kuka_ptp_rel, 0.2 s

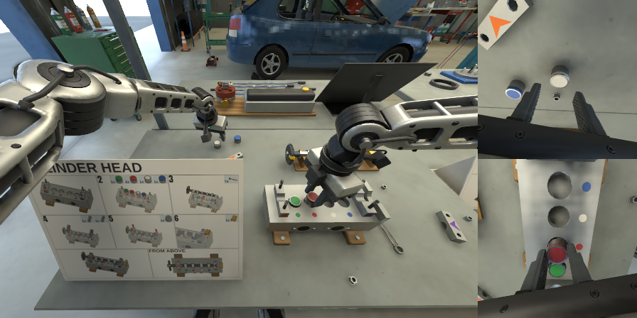R joints 107 54 -117 130 -90 74 -31, 329 -192 117, 0 0 -100, -97 -26 0, 30. L joints 93 10 -125 53 -76 46 28, 640 93 56, 34 -9 -93, 26 97 0, 50. Torso joints 425. Base. Head 0 47. Camera 120 0 478, 68 0 -73, 0 -100 0

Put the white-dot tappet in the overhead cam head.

R: PTP_REL {A1 -1.19, A2 -0.21, A3 -0.56, A4 -0.29, A5 -1.44, A6 -0.82, A7 0.24}
R: GRIP(0.0)
L: PTP_REL {A1 -1.57, A2 -0.49, A3 -0.12, A4 -1.36, A5 -0.26, A6 -0.83, A7 -0.39}
